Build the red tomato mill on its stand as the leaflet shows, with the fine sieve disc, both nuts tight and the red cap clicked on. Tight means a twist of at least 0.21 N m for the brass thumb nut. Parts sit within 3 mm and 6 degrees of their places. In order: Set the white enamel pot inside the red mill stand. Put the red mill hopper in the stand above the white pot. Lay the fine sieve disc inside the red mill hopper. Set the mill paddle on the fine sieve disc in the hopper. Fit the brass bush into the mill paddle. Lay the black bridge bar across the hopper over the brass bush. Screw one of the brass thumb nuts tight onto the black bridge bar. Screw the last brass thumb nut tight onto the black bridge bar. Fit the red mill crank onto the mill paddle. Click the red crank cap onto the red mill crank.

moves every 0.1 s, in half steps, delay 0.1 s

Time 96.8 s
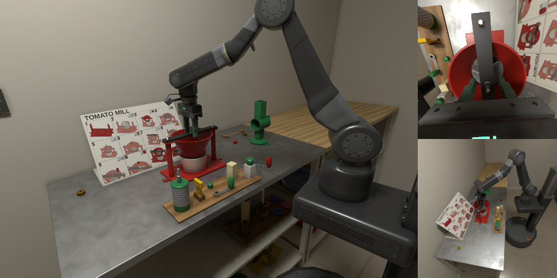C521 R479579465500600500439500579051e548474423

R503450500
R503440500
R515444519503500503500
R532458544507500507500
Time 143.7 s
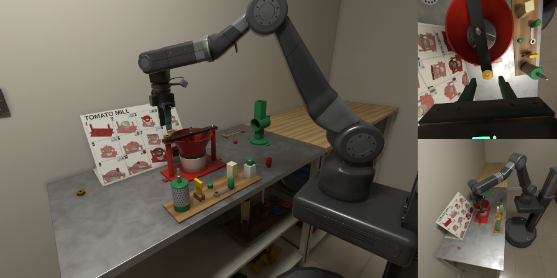C521 R458564448500600500554500416050e540478415

hold
hold
B500503500
B502510500
B504521500
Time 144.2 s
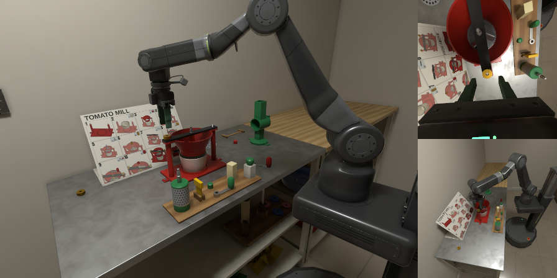C521 R457563448500600500554500416050e540478415

B506533500
B507543500
B508550499
B509556499
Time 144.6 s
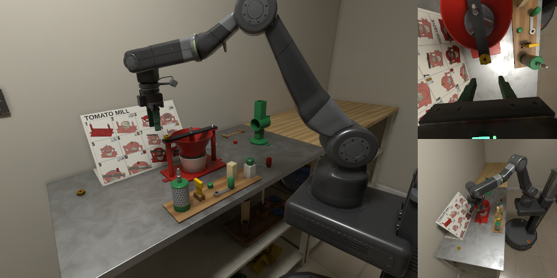C521 R447563440500600500554500416050e529478406

B510561500
B511564500
B511564499
B510561499
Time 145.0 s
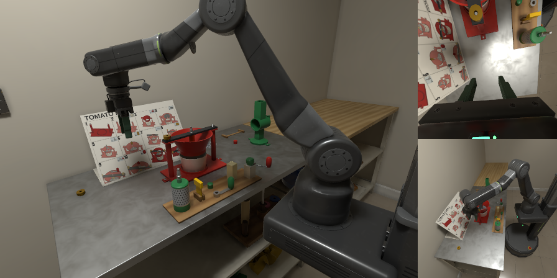C521 R425563423500600500553500415050e508478390

B510557500
B509552500
B507544500
B506535500
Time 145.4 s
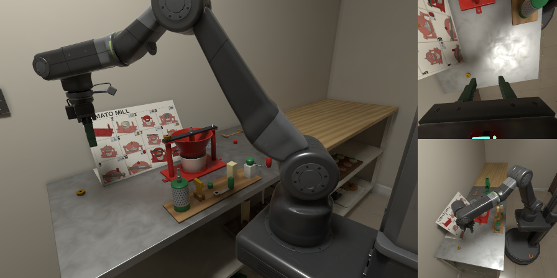C521 R405563408500600500553500415050e488478375

B504525500
B502514500
hold
hold
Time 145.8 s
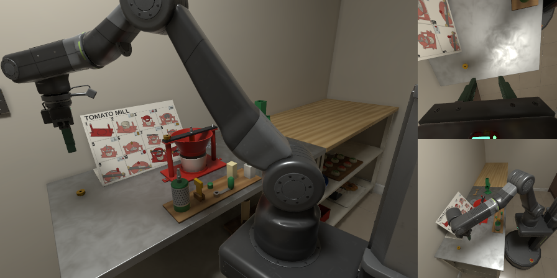C521 R395563400501600500553500415050e479478368

hold
hold
hold
hold
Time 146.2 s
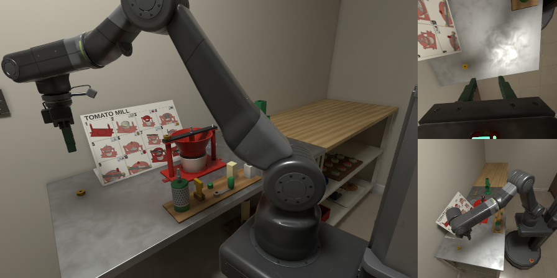C521 R396563401500600500553500415050e478478368

hold
R500504503500494500500
R496510507500486500500
R493518513500476500500
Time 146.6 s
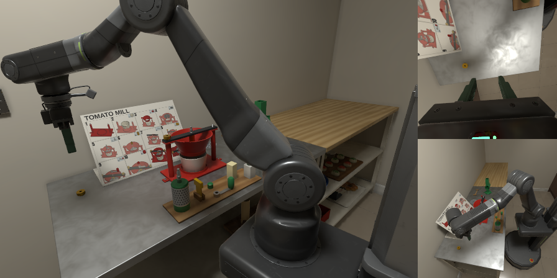C521 R395564401501600500556500417050e478478368

R491524516500468500500
R489528517500464500500
R488530519500464500500
R488530519501462501500
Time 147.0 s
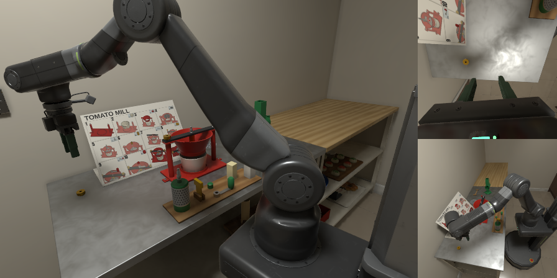C521 R392570404501600500575499433050e474482370

R488532519500462503500
R488530519499462501500
R488530519500464500500
R486530517500464500500
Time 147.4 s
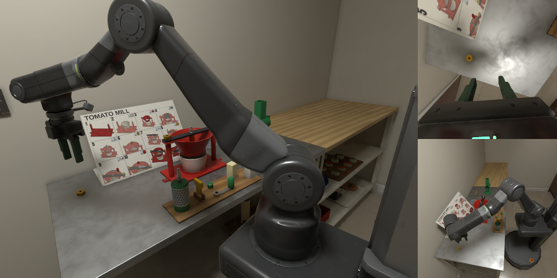C521 R389577409500600500591500458050e469486372

R486530517500462500500
R488530519501462501500
R488530519501462501500
R488530519500462500500
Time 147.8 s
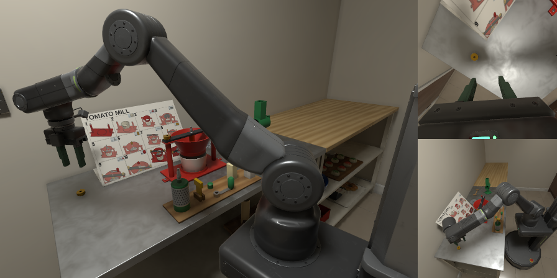C521 R385584413500600500599500485050e465492375

R488530519500464500500
R488530519500464500500
R488530519500462500500
R486530517500462500500
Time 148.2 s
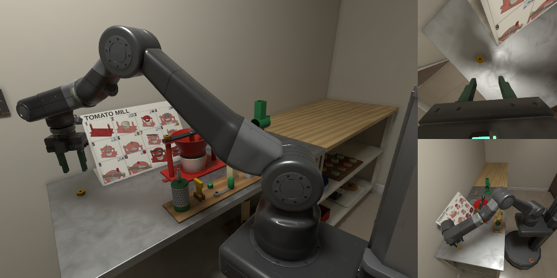C521 R382591417501600500599499514050e460498378

R486530517500464503500
R488530519500464503500
R488532519500462500500
R488534516500464500500
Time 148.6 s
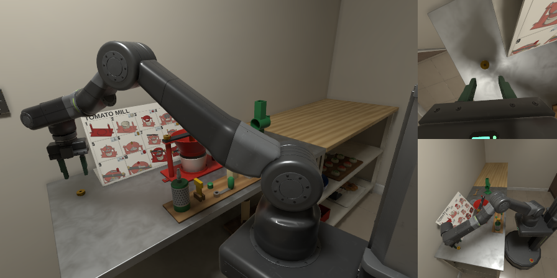C521 R379598421500600500591500542050e456505381

R489536514500468500500
R495538511501478501500
R497536509501488501500
R502522504500494500500
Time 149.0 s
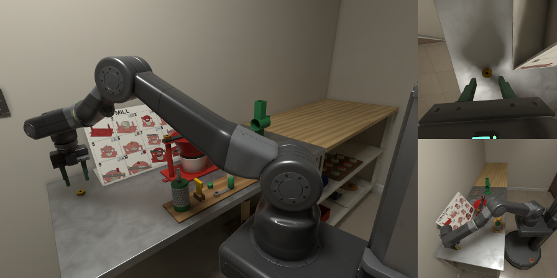C521 R376607424500600500580500560050e452512383

hold
hold
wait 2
R501504499500506500500
R501510499500510500500
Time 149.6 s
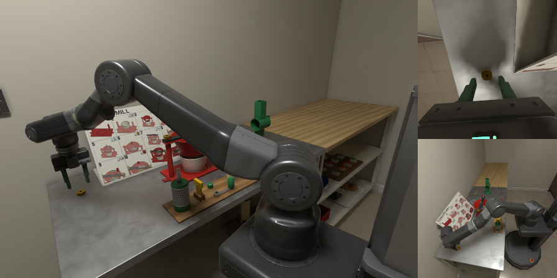C521 R376609424500600500579500561050e451514383

R501526499500508500500
R501540499500506500500
R501538499
R503526500500502503500
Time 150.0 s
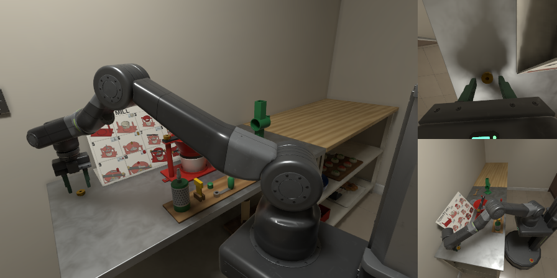C521 R376615424501600500583499556050e450517384

R503512500
R503502500500500500500
hold
hold
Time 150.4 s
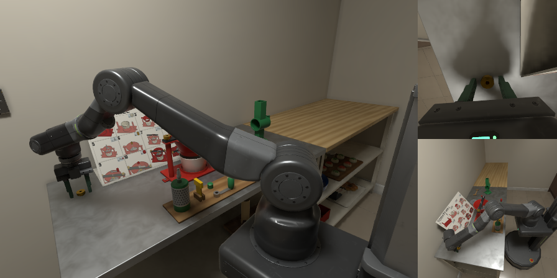C521 R376619424500600500583500555050e449519384

R503498500500500500460
R503498500500500500460
R503498500500500500460
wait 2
R503498500500500500471
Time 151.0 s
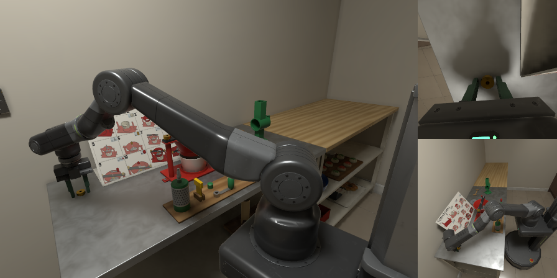C521 R376619424501600500583500555029e449519384

R503494500
R506478503
R511460505500496503500
R536446514500488503500
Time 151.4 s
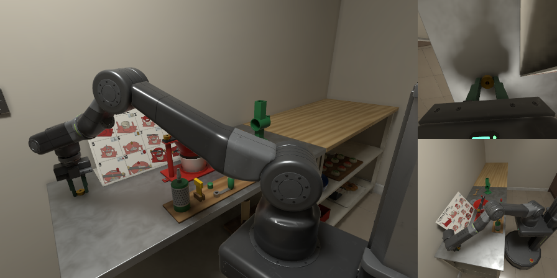C521 R376617424501600500583499556028e449518384

R559438525500480500500
R573432533499476499500
R578434534500474497500
R579434536501472499500
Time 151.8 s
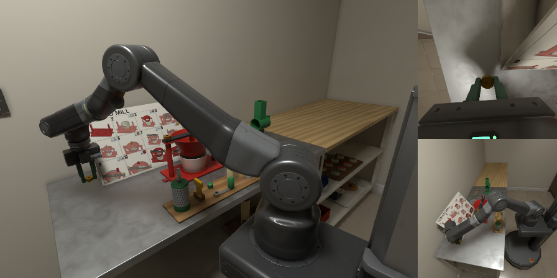C521 R387605429500600500575501566028e458504386

R579434536500472500500
R580432534500474500500
R582434536501474499500
R580436537501472499500
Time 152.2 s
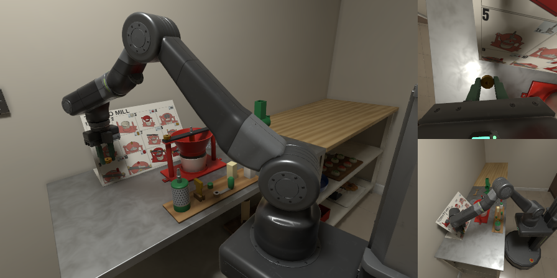C521 R404590436499600500560501580028e471489388

R580438537499472499500
R583442537499472499500
R586446537501470499500
R588450538501470499500
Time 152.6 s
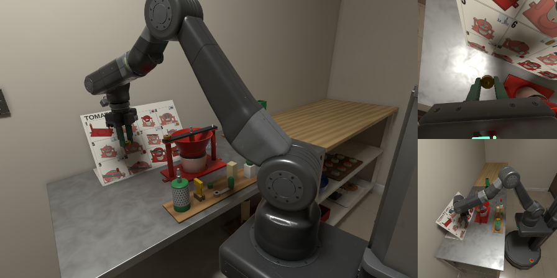C521 R422577445500600499541501591028e485479389

R589452540500470500500
R590458541500468500500
R593464541501468499500
R595470542501468499500
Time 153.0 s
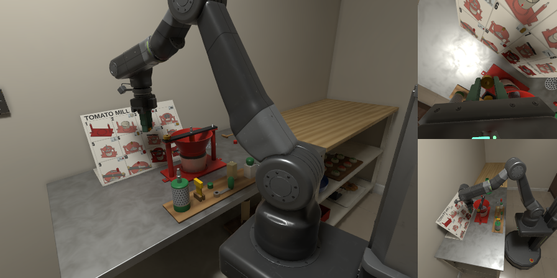C521 R441567454499600500518500598028e498472389

R596474544501466499500
R598482542500466497500
R598488542499466499500
R598494542500466500500
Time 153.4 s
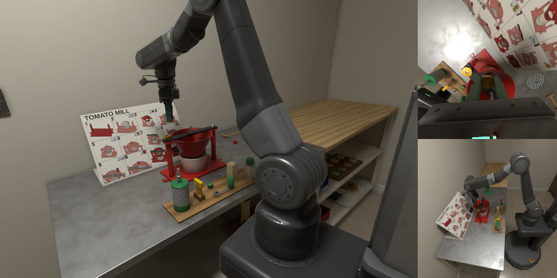C521 R462562463500600500492500600028e508468391

R598496542501466499500
R598498542501466499500
R596500544501466499500
R593502541501468499500
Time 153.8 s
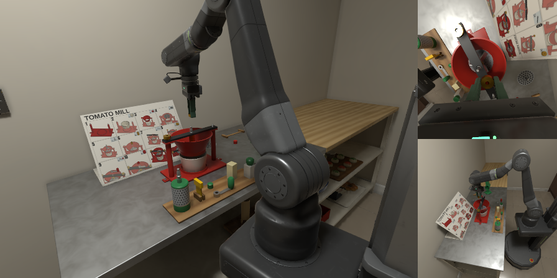C521 R483561473500600499467500594028e517466394

R585508536500470500500
R557520524500480500500
R530526512501490499500
R511516502501496499500
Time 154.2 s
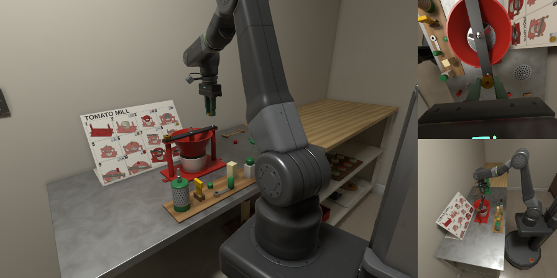C521 R501564481499600499448500585028e522467399

hold
R500498497
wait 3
R498498496
hold
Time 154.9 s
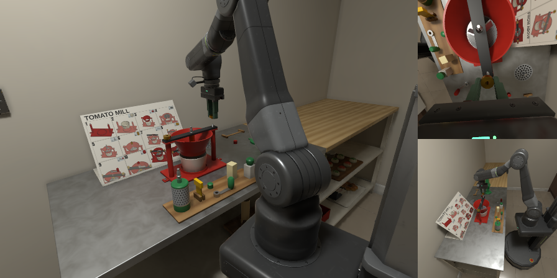C521 R502566482500600500446500584028e522468400

R498496496
hold
hold
hold
